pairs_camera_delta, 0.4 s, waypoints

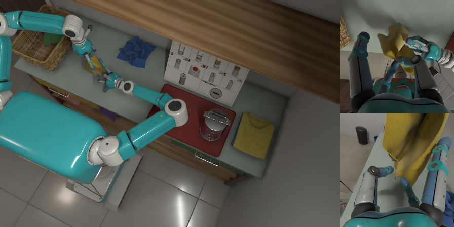R -363 -201 1348, -80 -37 47, 59 -48 65, 26, tips 0 -20 123, 92 0 112, 0 19 123, -93 0 111. L -394 -275 1226, 0 35 94, 91 -38 14, 0, tips 0 10 121, 75 0 122, 0 -3 122, -76 0 121. Base. Camera 1330, 0 -34 -94

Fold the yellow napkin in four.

R: position x=-5 y=-4 z=+1 rotation rx=+0.0 ry=+0.0 rz=+0.0 grip=-1 thumb thumb_x=+0 thumb_y=+0 thumb_z=+1 index index_x=+4 index_y=+0 index_z=-4 middle middle_x=+0 middle_y=+0 middle_z=+0 ring ring_x=-3 ring_y=+0 ring_z=-3 | L: position x=+0 y=+0 z=+0 thumb thumb_x=+0 thumb_y=-22 thumb_z=-17 index index_x=+0 index_y=+0 index_z=+0 middle middle_x=+0 middle_y=+32 middle_z=-31 ring ring_x=-1 ring_y=+0 ring_z=+0
